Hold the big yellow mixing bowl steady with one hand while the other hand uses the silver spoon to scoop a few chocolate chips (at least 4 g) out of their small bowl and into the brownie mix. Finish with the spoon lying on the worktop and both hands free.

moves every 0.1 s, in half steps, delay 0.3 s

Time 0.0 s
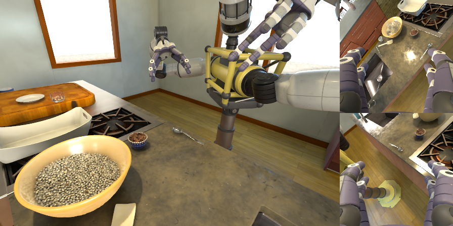C524 R502553518522566428403523492202t529383735i529616735m471616735r471384735e479580662 L570509399432566468499543590202t529617735i529383734m471383734r471617734e697519357

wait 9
Rt500501500i500499500m500499500r500501500 Lt500499500i500501500m500501500r500499500
Rt500512500i500488500m500488500r500512500 L497500499t500488500i500512500m500512500r500488500
L491502500i500512500m500512500r500488500
Rt500510500i500489500m500489500r500511500 L479504497502498499500t500489500i500511500m500511500r500489500
Rt500506499i500490499m500490499r500510499 L464506495t500494500i500511500m500511500r500489500
Rt500505500i500489500m500489500r500511500 L446510493503496496500t500495500i500511500m500511500r500489500
Rt500506500i500489500m500489500r500511500 L429514490504496498500t500495500i500511500m500511500r500489500
Rt500507500i500489500m500489500r500511500 L414516488504494498500t500493500i500511500m500511500r500489500e468438507
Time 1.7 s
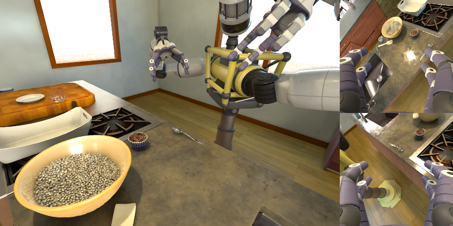C524 R502553518522566428403523492183t529395735i529604735m471604735r471396735e479580662 L568509399432566468499543591183t529605735i529396735m471396735r471604735e696517357

Rt500508500i500489500m500489500r500511500 L407522487504494498500t500492500i500511500m500511500r500489500e462432509
Rt500508500i500489500m500489500r500511500 L406524490504494498500t500492500i500511500m500511500r500489500e454434507
Rt500509500i500489500m500489500r500511500 L404526491503496501500t500492500i500511500m500511500r500489500e450442502
Rt500509500i500489500m500489500r500512500 L405528488504496503500t500492500i500512500m500512500r500489500e447446501
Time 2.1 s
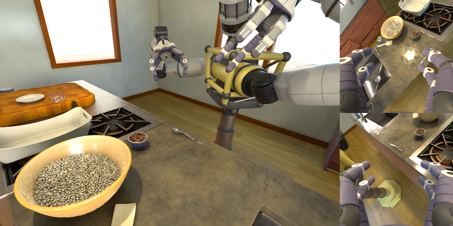C524 R502553518522566428403523492162t529403735i529591735m471591735r471409735e479579662 L553512397436569467497540591163t529597735i529409735m471409735r471591735e691504359

Rt500509500i500489500m500489500r500511500 L408530489504496503500t500491500i500512500m500512500r500488500e442450499
Rt500509500i500488500m500488500r500512500 L408532489504498503500t500491500i500512500m500512500r500488500e436452502
Rt500509500i500488500m500488500r500512500 L406532490504498503500t500490500i500512500m500512500r500488500e435454503
Rt500510500i500488500m500488500r500512500 L408532489505496502500t500490500i500512500m500512500r500488500
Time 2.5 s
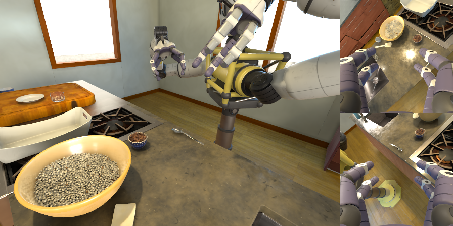C524 R502553518522566428403523492137t529414735i529577735m471577735r471423735e479579662 L533518394441573465493538592139t529587735i529422735m471422735r471578735e679487362

Rt500510500i500488500m500488500r500512500 L409536491504496500500t500490500i500512500m500512500r500488500
Rt500510500i500488500m500488500r500512500 L410538488503496501500t500491500i500512500m500512500r500488500
Rt500511500i500488500m500488500r500512500 L410538488503496501500t500489500i500512498m500512498r500488498
Rt500512500i500488500m500488500r500512500 L408538489504496503500t500488499i500512490m500512490r500488490
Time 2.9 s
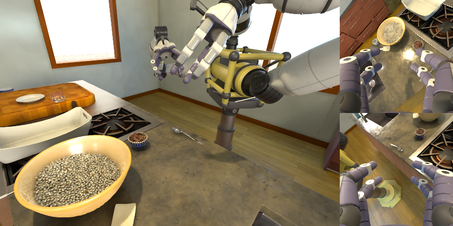C524 R502553518522566428403523492112t529426735i529563735m471563735r471437735e479579662 L513526392444575465489535593112t529575735i529437735m471437735r471564735e663473365

Rt500512500i500495500m500495500r500505500 L409540491504496503500t500488500i500512484m500512484r500488485
Rt500512500i500494500m500494500r500506500 L410544488503496501500t500488500i500512479m500512479r500487479
Rt500512500i500496500m500496500 L412544487503496501500t500488494i500504490m500504490r500496490
Rt500502499i500495499m500495499r500505499 L412544489503496501500t500488486i500503492m500503492r500497491
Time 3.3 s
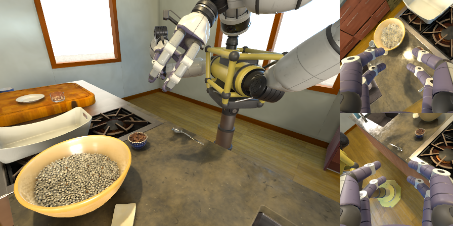C524 R502553518522566428403523492084t529439735i529549735m471549735r471451735e479579662 L493534390447577464486533593083t529561735i529452732m471452732r471548732e643463368

Rt500509498i500483496m500483496r500517496 L414546488503496501500t500489481i500502497m500502497r500499497
Rt500503499i500496499m500496499r500504499 L417546489503494501500t500489487i500502499m500502499r500498499
Rt500512498i500487497m500487497r500513497 L417548489504494500500t500499498i500501499m500501499r500499499e408520489
Rt500499501i500506502m500506502r500494502 L416550487504494500500t500499495e407530483
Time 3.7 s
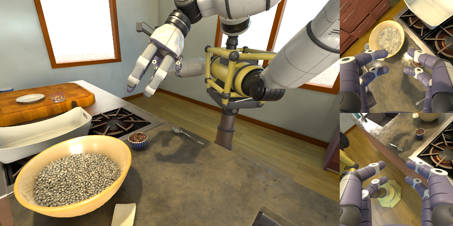C524 R502553518522566428403523492065t529453735i529543735m471543735r471457735e479579662 L474544387451579464482531593057t529545728i529462714m471462714r471538714e622457372

Rt500499501i500508502m500508502r500492502 L416554483504494500500t500499494e408526494
L420554486503492501500t500493493i500508496m500508496r500492496e409538486
L425554488503492501500t500498498i500500499m500500499r500500499e413544485
L433558481504490498500i500499500m500499500r500501500e420550481
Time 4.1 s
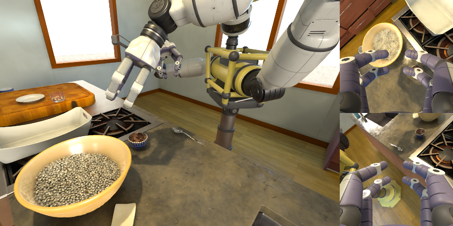C524 R502553518522566428403523492046t529461733i529532732m471532732r471468732e479579662 L456555385456582464478529593048t529539717i529465711m471465711r471535711e600459373

L440554482504490498500t500502500e429560472
L455544486503492501500e444562467
L467534487501494502500e461554470
L480520492501498502500e479540475
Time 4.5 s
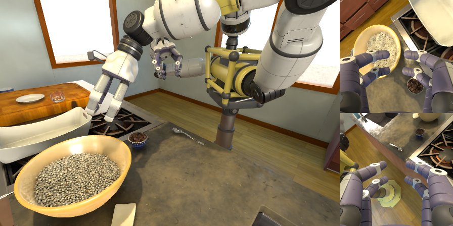C524 R502553518522566428403523492060t529457734i529542735m471542735r471458735e479579662 L440567382461584463471527592042t529534711i529467710m471467710r471533709e580467371

L489510496501500502500e490528480
Le499516485
hold
hold
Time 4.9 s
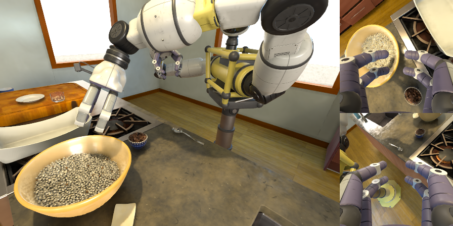C524 R502553518522566428403523492060t529457734i529542735m471542735r471458735e479579662 L433575379465586462467526591044t529535711i529465710m471465710r471535710e569479366

hold
L499504498e499510494
L498508496e496520487
L496518491e492532479
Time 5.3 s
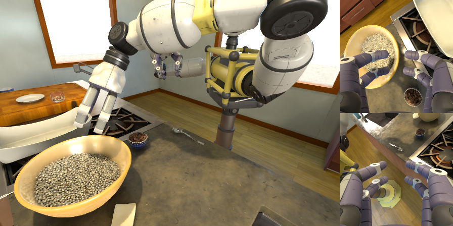C524 R502553518522566428403523492060t529457734i529542735m471542735r471458735e479580662 L433575379464585463467526591044t529535711i529465710m471465710r471535710e569481364

L492524488e491528482
L489530487e491520491
L489530487e491514495
L489534487e491514495
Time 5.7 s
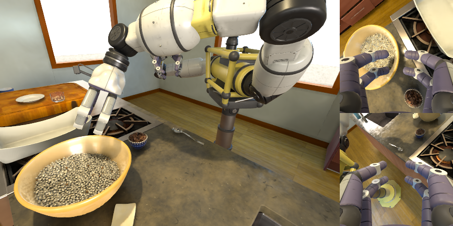C524 R502553518522566428403523492060t529457734i529542735m471542735r471458735e479580662 L432577378464585462467526591044t529535711i529465710m471465710r471535710e568484362

L488534484t500497500i500505500m500505500r500496500e489514496
L488532484e489514496
L489526487r500495500e491512495
L492516493t500495500i500505500m500505500r500496500e494510496
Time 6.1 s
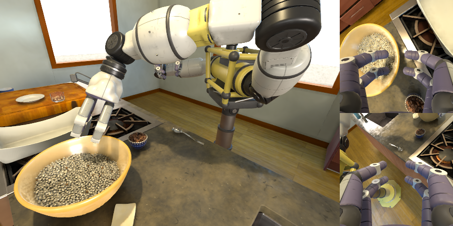C524 R502553518522566428403523492060t529457734i529542735m471542735r471458735e479580662 L430584376464585463467526591044t529535711i529465710m471465710r471535710e566488360

L496508497i500505500m500505500r500496500
Lr500496500
Lt500497499i500505500m500505500r500496500
L500500500t500496499i500505500m500505500r500496500
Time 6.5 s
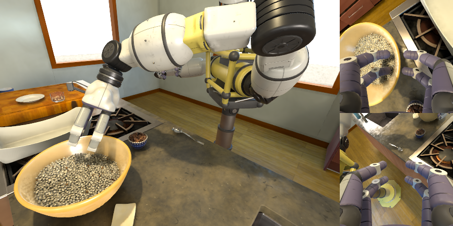C524 R502553518522566428403523492060t529457734i529542735m471542735r471458735e479580662 L427589373464585462467526591036t529532711i529471710m471471710r471530710e564491360

Lt500496500r500496500
Lt500496500i500505500m500505500r500496500
Lt500496500i500505500m500505500r500496500
Lt500496500r500501500
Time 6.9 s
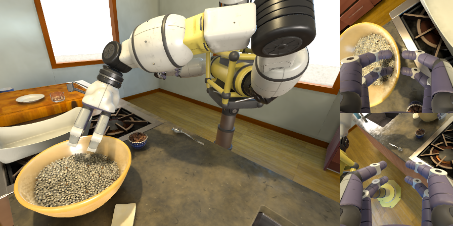C524 R502553518522566428403523492060t529457734i529542735m471542735r471458735e479580662 L427590373464585463467526591024t529527710i529477710m471477710r471525710e564491360

Lt500496500i500505500m500505500
Lt500496500i500505500m500505500
Lt500496500
Lt500496500i500500501m500505500
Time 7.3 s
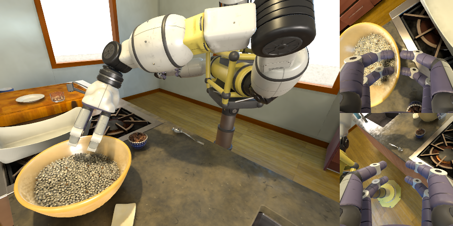C524 R502553518522566428403523492060t529457734i529542735m471542735r471458735e479580662 L427590373464585463467526591014t529522710i529482710m471482710r471521710e564491360

Lt500496500i500499500m500505500
Lt500500499i500503498m500502499r500498499
Lt500497497i500507496m500506496r500494497
Lt500495496i500512494m500510493r500489495
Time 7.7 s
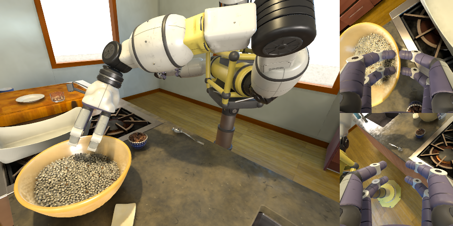C524 R502553518522566428403523492060t529457734i529542735m471542735r471458735e479580662 L427590373464585463467526591006t529517711i529485711m471487711r471524710e564491360

Li500510495r500491496
L497500504t500493496i500510495
L494500510m500509495
L492500515i500511495
L490500520
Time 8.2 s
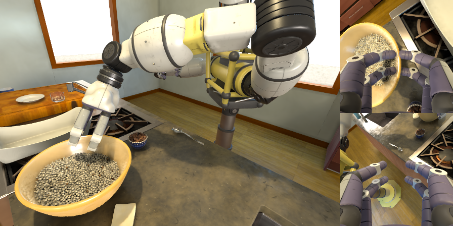C524 R502553518522566428403523492060t529457734i529542735m471542735r471458735e479580662 L427590373464585462467526591005t529517710i529487710m471489710r471518708e564491360

L489500523
L488500526
L487500524
L490500520
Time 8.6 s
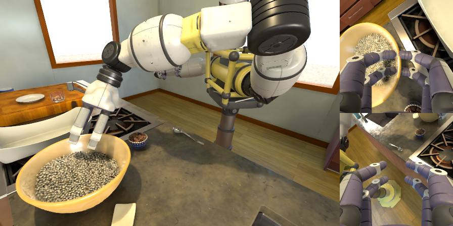C524 R502553518522566428403523492060t529457734i529542735m471542735r471458735e479580662 L426590376464585462467526591005t529517710i529487710m471489710r471518708e561490362

L490500516
L494500510
L496500506
hold
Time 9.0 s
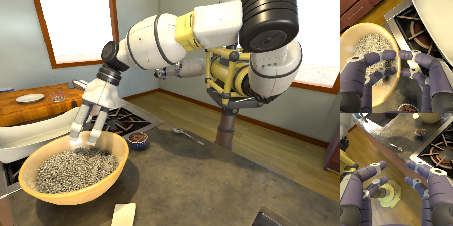C524 R502553518522566428403523492060t529457734i529542735m471542735r471458735e479580662 L423590381464585462467527591005t529517710i529487710m471489710r471518708e558489365

Lt500494497i500508496m500507496r500495498
Lt500498499i500503499m500503499r500498500
Lt500501500i500499500m500499500r500501500
Lt500503500i500497500m500497500r500503500
Lt500505500i500495500m500495500r500505500
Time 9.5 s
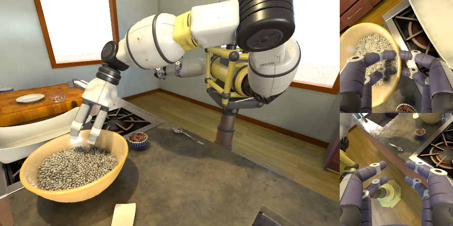C524 R502553518522566428403523492060t529457734i529542735m471542735r471458735e479580662 L423590382464585462467527591005t529517710i529487710m471489710r471519708e557488367

Lt500516501i500482500m500479500r500518503
L500500500i500482500m500480500r500516504
Lr500510501
Lt500502500m500494501r500501500
Lt500500499
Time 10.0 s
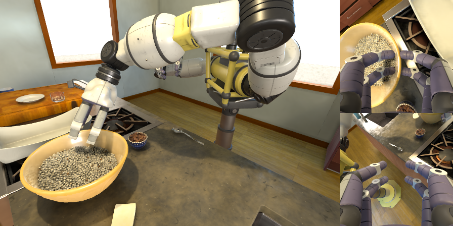C524 R502553518522566428403523492060t529457734i529542735m471542735r471458735e479580662 L423590382464585462467526591018t529524711i529481710m471482710r471525709e557488366

hold
hold
R499500498 L501498502t500501500i500498500m500498499r500501500
R496500497501502497500 L502494504
R492500493502504495500 L506484508m500498500
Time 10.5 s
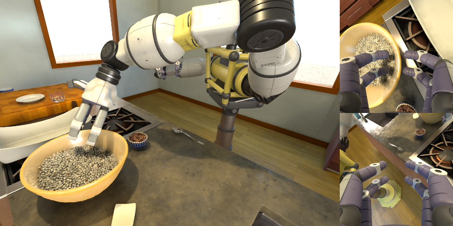C524 R502553518522566428403523492060t529457734i529542735m471542735r471458735e479580662 L422590382464585463467526591042t529534710i529466710m471467711r471534710e557489366

R488502488501508493500 L512472510
R481504480503512488500 L519458515500498500500e514494493
R475504476504516485500 L526452521503496501500e515510481
R469504468505518482500 L534452524505492502500e522506481
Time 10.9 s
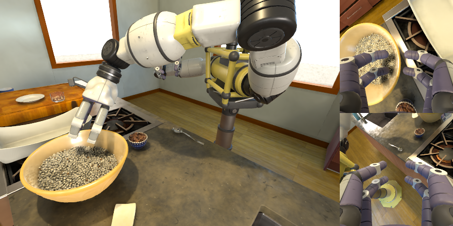C524 R501553517522566428404526494060t529457734i529542735m471542735r471458735e479579662 L423588384463585463467526591044t529535710i529465710m471465710r471535710e557488366

R466506463504520480500 L545452525510486502500e529494486
R466506458504520480500 L558452527512480503500e537484489
R463508456504522480500 L568460529517476503500t500494500i500505500m500505500r500495500
R463506451504522480500 L576470528520470504500
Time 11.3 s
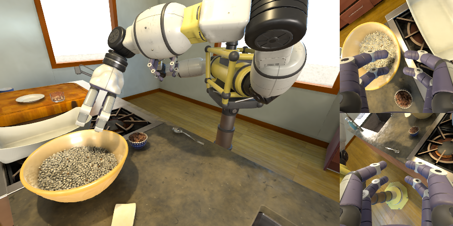C524 R495553511522566428408538506060t529457734i529542735m471542735r471458735e478579659 L430577388463585463463523590045t529535710i529465710m471464711r471535710e562488363

R464506449502522481500 L580480528521468503500m500505500r500495500
R463508447502524481500 L585486528521468503500t500498500i500504500m500505500r500496500e547500477
R463508442502524481500 L584492526521466503500t500503500i500501500m500501500r500499500e546506475
R464508440502524481500 L583498524521466501500t500500499i500504499m500504498r500496498e542506477
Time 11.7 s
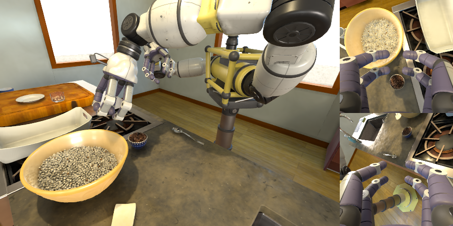C524 R487555501522565427417552521060t529457734i529543735m471542735r471458735e476577652 L445569394466588467446510583035t529530710i529469710m471468711r471531710e571484360

R462510441501524479500 L584502526521466498500t500499500i500502500m500501500r500499500e542508477
R465510441499522480500 L583504524520468499500t500497499i500504498m500505498r500496498
R463512438500522482500 L581506525520468499500t500498501i500500501m500500501r500501501
R464510435500524482500 L582510522521466497500t500498499i500504499m500504499r500496499
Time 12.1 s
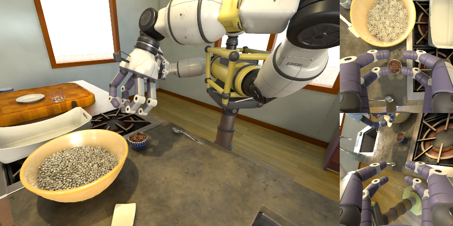C524 R479557488520564425431563536060t529457734i529543735m471542735r471458735e475576644 L463568400469591473427495568033t529530710i529471710m471472710r471528710e583485354

R466510434498524481500 L582512522521466497500t500500501i500499501m500498501r500502501e538518477
R466510434498524481500 L579516521519466498500i500499501e537524475
R465512433498524481500 L580518523519466498500e539522479
R467512432498522481500 L577520521518466496500r500501501e535522481
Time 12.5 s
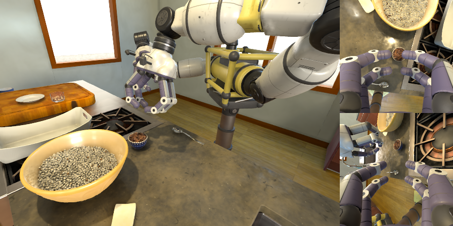C524 R471559475518562423449572546060t529457734i529543735m471543735r471458735e474576635 L481569406473594479413485547027t529527710i529474710m471475710r471526709e593487349

R466512434498522481500 L574520520520466495500
R465512433498524481500 L570522520517466494500
R469512431497524479500 L569526518517466494500
R468514429495522480500 L567526519517464494500
